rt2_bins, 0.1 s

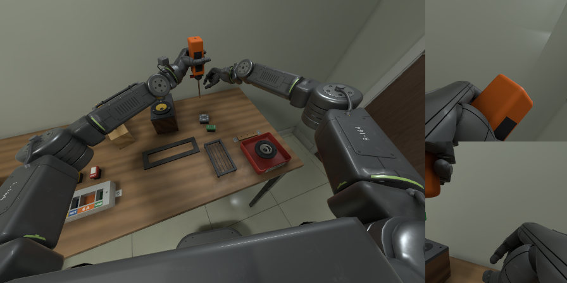R 722 -73 160, 5 69 -72, 96 17 24, 4, tips 13 27 104, 13 52 105, 5 37 62, -8 34 55, -18 33 50. L 659 -67 313, 7 -100 7, -97 -8 -21, 25, tips 19 -3 104, 17 -44 99, 4 -38 92, -9 -36 91, -24 -43 90. Base. Camera 129 -12 523, 59 -9 -80, -15 -99 0

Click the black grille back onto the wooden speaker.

0 118 127 125 122 124 141 241 128 128 128 128 128 128 128 128 128 128 128 128 128 128 128 129 145 128 128 128 133 222 128 128 128 128 128 128 128 128 128 128 128 128 128 128 128 128 128 128
